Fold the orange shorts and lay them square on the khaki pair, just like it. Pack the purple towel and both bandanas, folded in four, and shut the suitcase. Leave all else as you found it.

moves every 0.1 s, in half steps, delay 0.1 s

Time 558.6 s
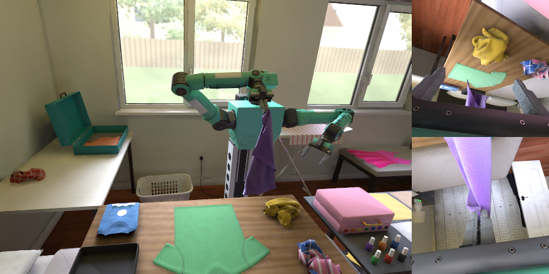C521 R570565496515558420598500518002e469544545 L659646544443576469547500412110e747601634

L477524427511472488491e495436384
L471530408515468487500e481420354
L472530406515466487496
L473528410514466485500
L472528412512466484495
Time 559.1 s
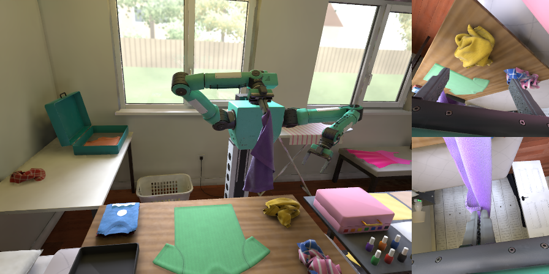C521 R570565495515558420598500518002e470544545 L654652526457584467565504424097e744588608

L472528414511466486500e437452369
L474528412513466487496
L474528412513466487500
L472530414513466487496
L470528422510466490500e423490405
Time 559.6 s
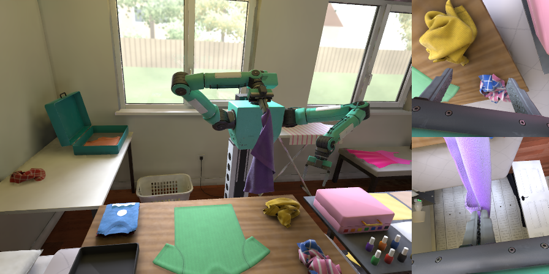C521 R570565496515558420598500518002e469544546 L648659505476592468583502445088e728577574

L466530431507468495495e428500418
L465530437504468499500e432510428
L465532437504468499496e433516432
L465532435504468499500e430520435
L463532435504470499495
